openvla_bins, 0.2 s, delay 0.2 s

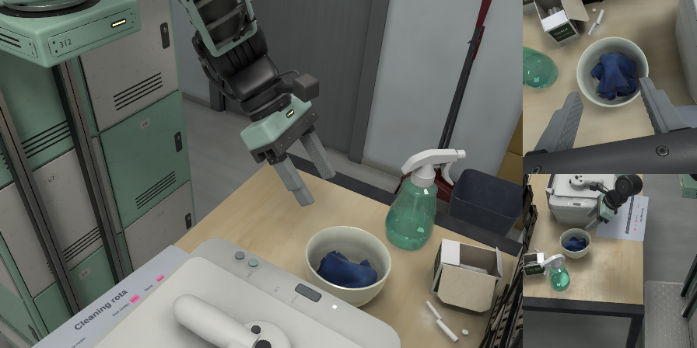R 77 13 652, 52 82 24, -52 52 -67, 60. Camera 606, 1 -79 -61

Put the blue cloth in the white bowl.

done
